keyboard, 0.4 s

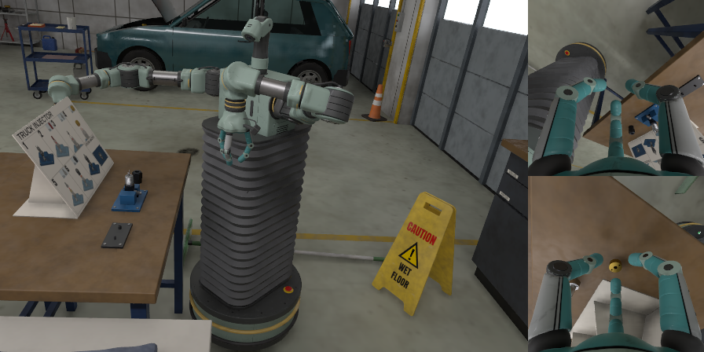R -736 672 1579, 3 100 -3, 100 -3 3, 43, tips 0 -30 146, 26 15 146, -26 15 146. L -53 487 1154, 1 100 0, -27 0 -96, 33, tips 0 24 146, 21 -12 147, -22 -13 147. Base. Camera 711, 4 42 91, 100 -8 0

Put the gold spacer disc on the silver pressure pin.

R> f1
